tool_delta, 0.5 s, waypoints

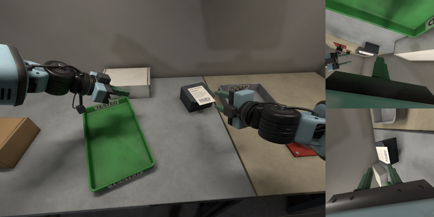R 203 356 385, -30 43 85, 13 90 -41, 42. L -138 348 416, 70 58 41, -50 -1 87, 0. Base. Head -5 46. Camera 499, 0 72 69, 100 0 0

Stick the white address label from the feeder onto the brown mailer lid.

R510502503507500498497 L500500500 B500500500
